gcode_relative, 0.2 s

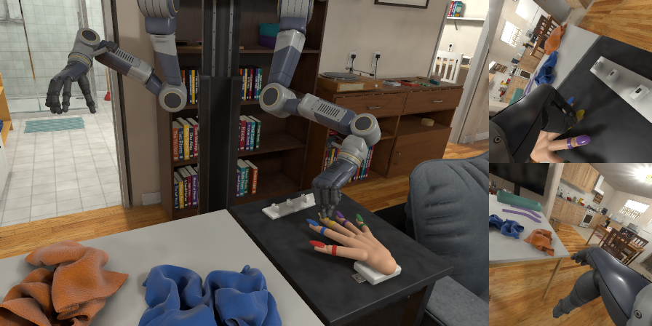R 226 -433 231, 36 15 -92, 87 -42 27, 96, tips 15 -12 123, 21 106 124, 4 106 125, -13 107 122, -28 104 102. L 528 201 47, 26 3 -97, -29 96 -5, 0, tips 14 -39 125, 17 -51 126, 7 -44 69, -10 -41 61, -21 -40 55. Base. Camera 1216 -168 510, -89 19 -41, 18 98 6

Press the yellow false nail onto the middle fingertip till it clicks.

T1 G91 G1 X1.3 Y0.4 Z-0.2
T2 G91 G1 X1.2 Y0.7 Z8.2
T2 M100 (thumb) -0.3 2.1 0.6
